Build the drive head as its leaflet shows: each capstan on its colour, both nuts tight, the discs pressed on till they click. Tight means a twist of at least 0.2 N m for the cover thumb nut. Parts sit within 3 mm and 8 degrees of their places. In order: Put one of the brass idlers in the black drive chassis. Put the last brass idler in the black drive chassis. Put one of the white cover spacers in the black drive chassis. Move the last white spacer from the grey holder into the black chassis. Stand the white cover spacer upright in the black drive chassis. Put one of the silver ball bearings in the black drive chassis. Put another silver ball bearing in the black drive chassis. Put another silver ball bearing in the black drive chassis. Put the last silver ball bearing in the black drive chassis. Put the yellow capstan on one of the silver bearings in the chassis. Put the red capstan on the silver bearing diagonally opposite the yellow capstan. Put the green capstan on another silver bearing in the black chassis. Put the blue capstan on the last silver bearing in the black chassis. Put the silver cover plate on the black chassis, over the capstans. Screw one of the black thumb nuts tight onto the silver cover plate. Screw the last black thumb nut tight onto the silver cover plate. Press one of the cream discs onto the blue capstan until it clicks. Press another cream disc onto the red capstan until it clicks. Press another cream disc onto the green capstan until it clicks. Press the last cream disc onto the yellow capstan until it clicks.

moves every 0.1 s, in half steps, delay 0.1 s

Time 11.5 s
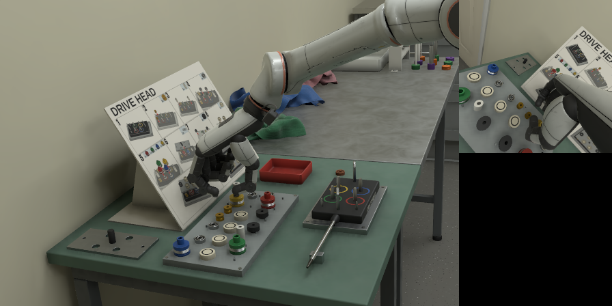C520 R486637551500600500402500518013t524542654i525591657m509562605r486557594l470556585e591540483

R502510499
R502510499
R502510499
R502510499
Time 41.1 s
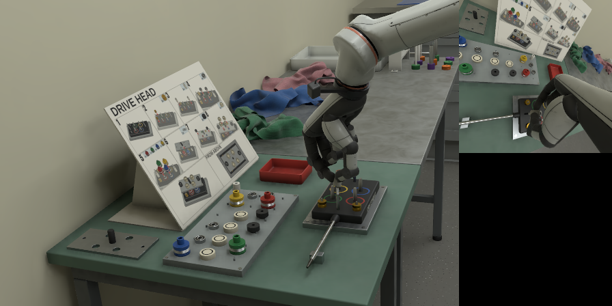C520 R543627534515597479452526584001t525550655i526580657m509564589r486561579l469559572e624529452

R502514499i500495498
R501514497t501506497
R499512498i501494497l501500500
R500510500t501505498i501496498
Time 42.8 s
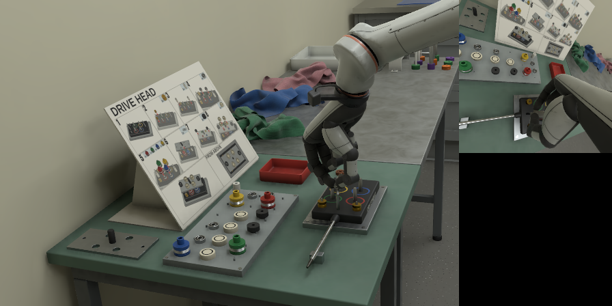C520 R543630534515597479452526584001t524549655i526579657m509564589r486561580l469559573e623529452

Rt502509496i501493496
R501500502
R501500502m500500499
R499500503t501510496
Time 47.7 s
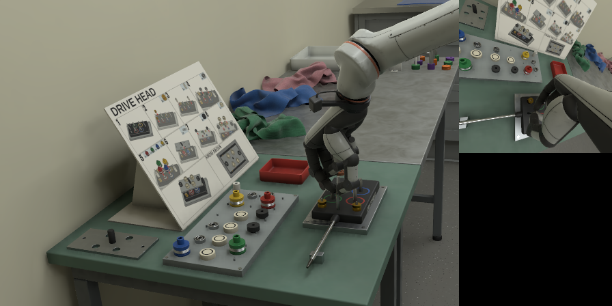C520 R543633534515597479452526584001t525549655i526579657m509564589r485561579l469559572e623529453

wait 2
R497500502
R495500503
R496500500
hold
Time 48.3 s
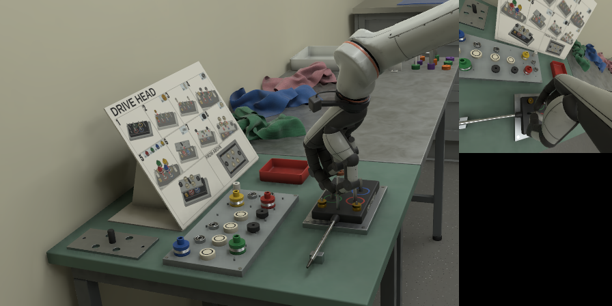C520 R543633534515597479452526584001t525549655i526579657m509564589r485561579l469559572e622529453

R497500499t503511494i501494497
hold
R500500500
hold
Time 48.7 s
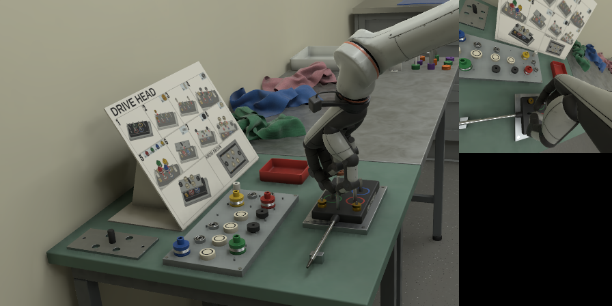C520 R543633534515597479452526584001t525549655i526579657m509564589r485561579l469559572e623529453

R499498503
R498498504
hold
R498500504
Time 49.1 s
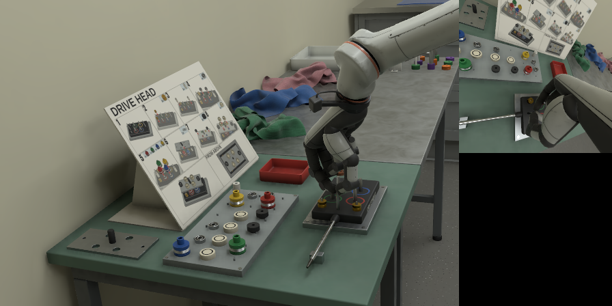C520 R543633534515597479452526584001t526549655i526579657m509564589r485561579l469559572e622529453

R497500502
hold
hold
R497500502
R497506502
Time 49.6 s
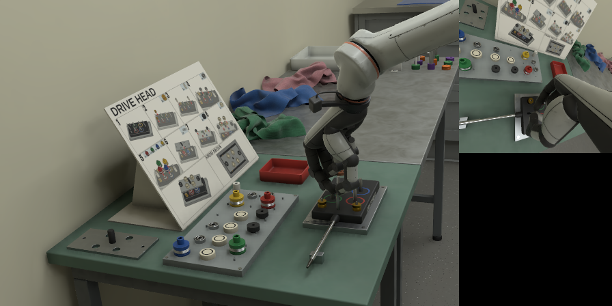C520 R543633534515597479452526584001t526549655i526579657m509564589r485561579l469559572e622529453

R497510502
R497512502
R497514502
R497512502
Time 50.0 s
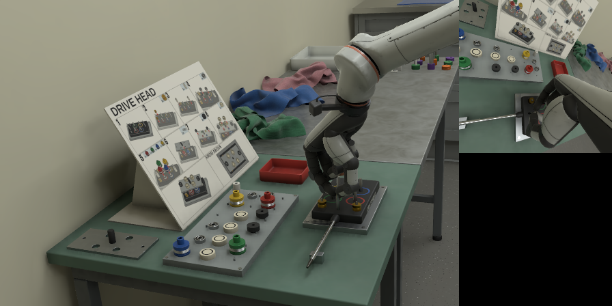C520 R543635534515597479452526584002t526548655i526578657m509564589r485561579l469559572e622529453

R497512502
R497512502
R498514504
R499514503
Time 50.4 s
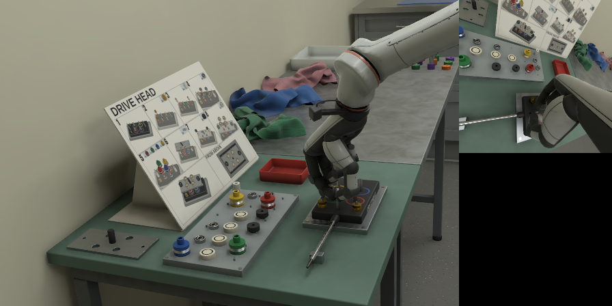C520 R543637534515597479452526584002t526548654i526578657m509564589r485561579l469559572e621529454

R498512504t500511495
hold
R500500500
R499500503
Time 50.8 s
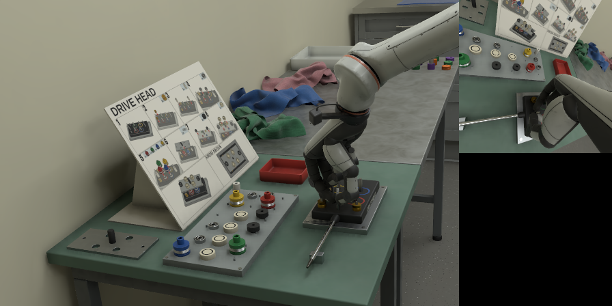C520 R543639534515597479452526584002t526548654i526578657m509564588r485561579l469559572e621529454

R499500503
hold
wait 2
R498498504t500509496i501495497
Rt500504499i500498499
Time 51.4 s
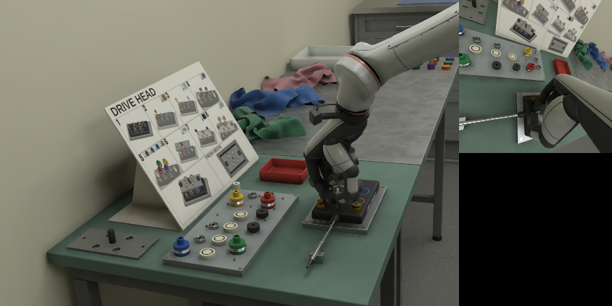C520 R543638534515597479452526584001t526548654i526578657m509564588r485561579l469559572e621529454

R498496504t500499500i500501500l500500501
R499494503l500500501
R499488503t500498499i499503500l501500500
R499480503t500498499i499503500l501500500
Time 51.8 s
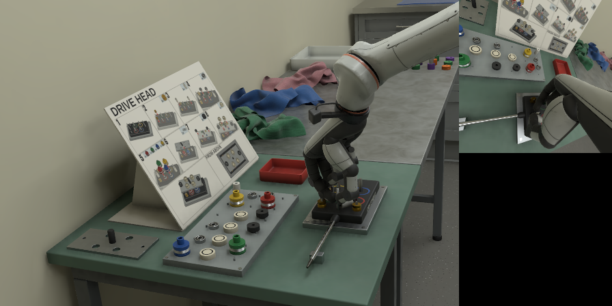C520 R543638534515597479452526584003t526546655i526579657m509564588r485561579l468559573e621529454

R500466500t500496500i499505500m500500501r500500501
R500458500t499493501i499509500m500499508r500499502l500499502
R493462507t499495500m500497510r500497509l501496505
R481474514501498502500t499500500m500498511r500498506l501497509
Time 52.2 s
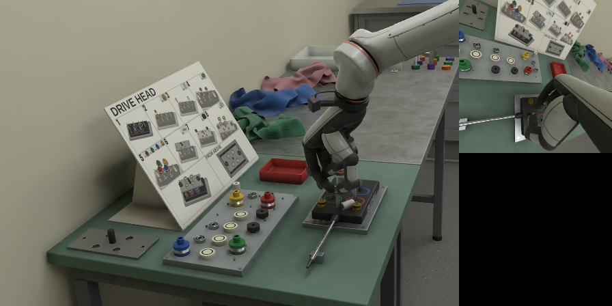C520 R542632534515597479452526584011t526542655i525585657m509563591r485561580l468559573e623529453

R462492529504498502500t500504499m499500508r501496506
R446506541508498505500t500504500m499501506r501498505
R430514551509496506500l501500503
R421514559510496508500m500500502r500500503
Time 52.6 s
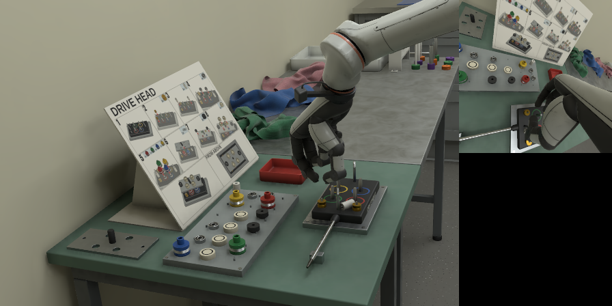C520 R534629540513597482451522584012t525543654i525590657m509562603r486556589l469556582e618529458

R416514562511496510500t499500500r499501502
R416514562512496511500r499501502l500500501
R418512561512496511500
R418512561514496510500
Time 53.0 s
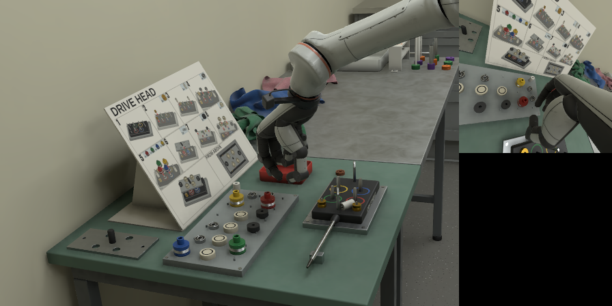C520 R516632554509599488447515583011t524543655i525590657m509561605r486557593l470556584e605532469

R420512560514496510500
R425510557511496510500
R441508545510498508500
R456506532510498508500
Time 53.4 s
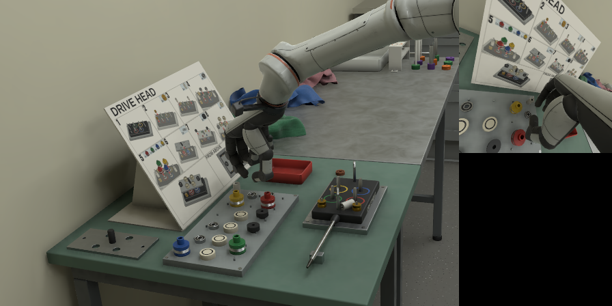C520 R498635567504600496444506582011t524543655i525590657m509561605r486557593l469556585e593538480

R474502519
R491500508
hold
R502498499
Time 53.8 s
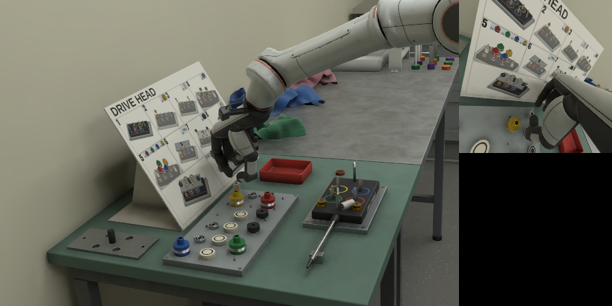C520 R492637572501600499443501582011t524543655i525590657m509561605r486557593l469556585e588541483

hold
hold
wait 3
R502496499
hold
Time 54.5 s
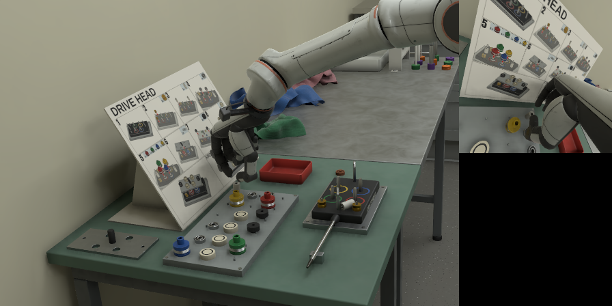C520 R492637572501600500443501582011t524543655i525590657m509561605r486557593l469556585e589541483

hold
hold
R502506496
R504516495501500502500
R504522495
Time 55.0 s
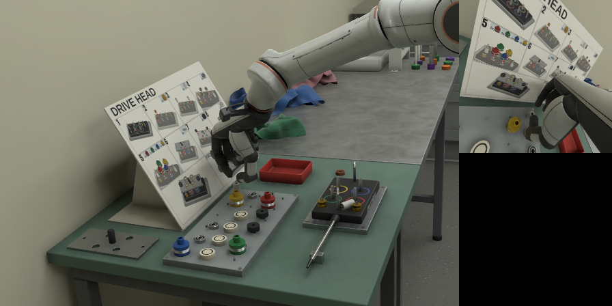C520 R492638572500600500443500582011t524543655i525590657m509561605r486557593l469556585e589541483

R503522498
R502516499
R502510499
R502502499
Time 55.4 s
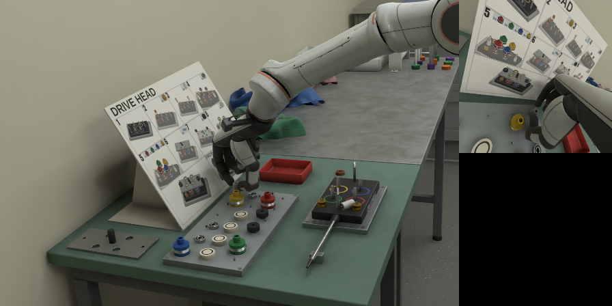C520 R492642572500600500443500582011t524543655i525590657m509561605r486557593l469556585e588541484

hold
hold
Rt500505500i500495500
R502498499
Ri500495500
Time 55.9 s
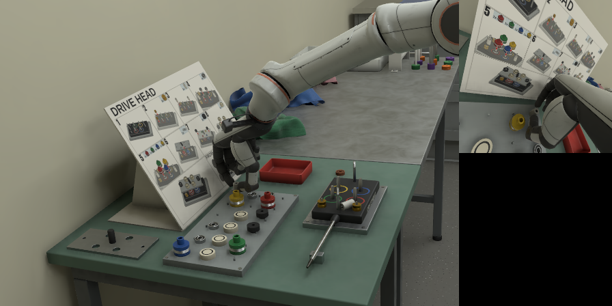C520 R492642572500600500443500582008t524546655i525588657m509561605r486557593l469556585e588541484

Rt500503500i501495500
Ri501494500
Rt500502500i501494500
Rt500499499i500499499
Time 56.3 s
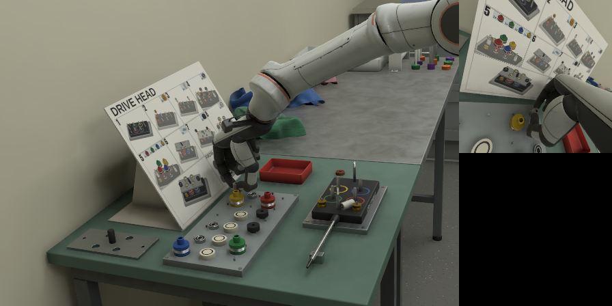C520 R492642572500600500443500582002t524549655i526583657m509561605r486557593l469556585e588541484

Rt500502498i500497497m500500499r500500499l501500499
Rt501506497i501494496m500500496r500500496l501501496
Rt501509496i501492496m500500495
R502496499t501508497m500500495r500500496l501501496
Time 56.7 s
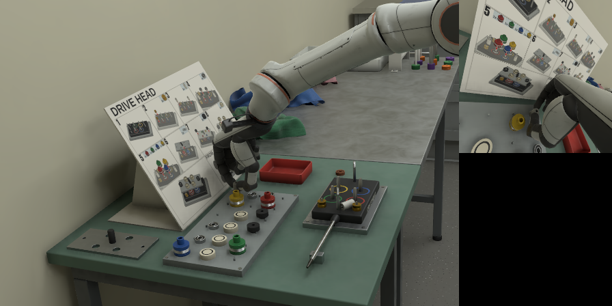C520 R492642572500600500443500582001t524549654i526581656m509562602r486557591l470556582e588541484

R502490499t501508497i501492497m500500495r500501496l501501497
R508480497m500500496r500501496l501501497
R518470498m500500496r500501496l500501497
R537462495m500500496r500501496l500501497
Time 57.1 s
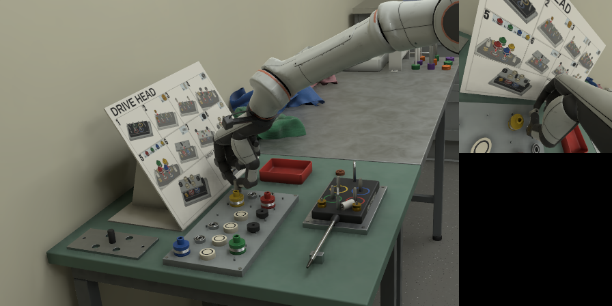C520 R493640572500600500443500582000t525550654i526581656m509562596r486558586l470558578e589541483

R560460493
R577456491501500502500m500501496r500501496l500501497
R593456491
R601458488
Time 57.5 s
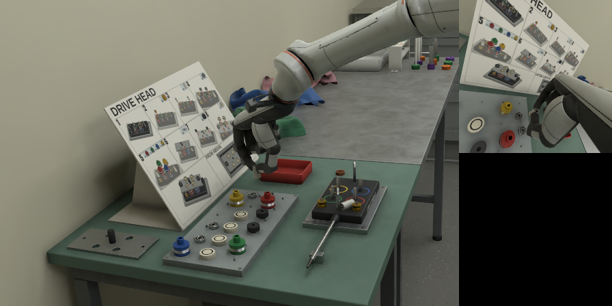C520 R506631571499600501443498582000t525550654i526581656m509562591r486559581l469559574e598536477

R604464489m500502498r499502499l500500498
R602472490500500500500
R602482490
R602492490
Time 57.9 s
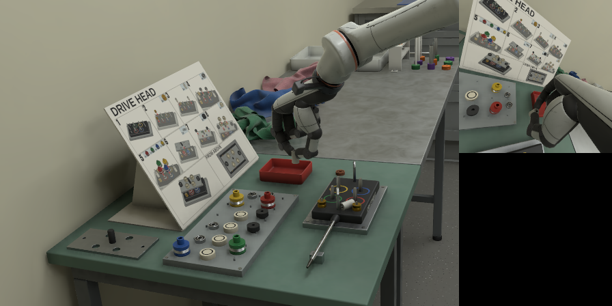C520 R528624569497600502443496582001t525550654i526581656m509564589r486560580l469559572e612530466

R601500488501500497500
R595502490
R586502491
R567502493499500498500
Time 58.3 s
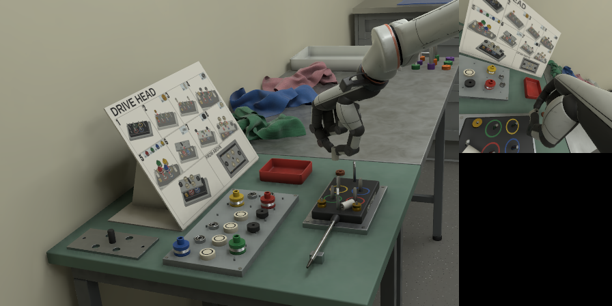C520 R550624567497600504443495582001t525550654i526581656m509564589r485560580l469559572e621529455

R543502497
R523502499
R509502499
hold
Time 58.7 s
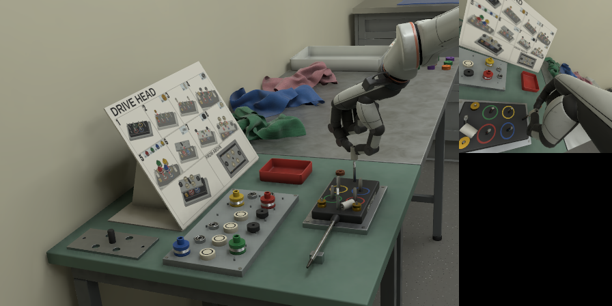C520 R558625566497600503443496582001t525550654i526581656m509564589r485560580l469559572e623529450

hold
R500498500
hold
hold
hold
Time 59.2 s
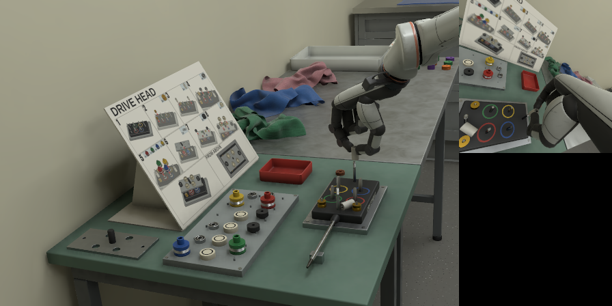C520 R558625566498600503443496582001t525550654i526581656m509564589r485560580l469559572e623529451

hold
hold
R500500500
hold
hold
R499500498
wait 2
R498500501498500501500
R498502504
R498506504498500501500
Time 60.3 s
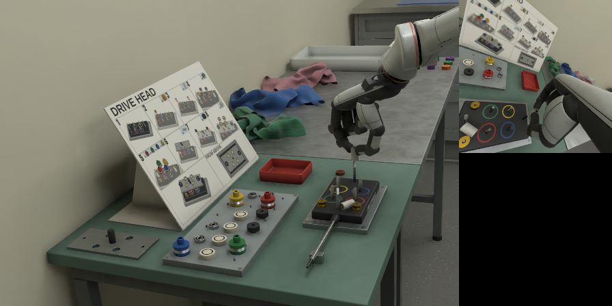C520 R558625566497600503443496582001t525550654i526581656m509564589r485560580l469559572e623529451

R498510501
R500510500
R501510497
R501510497
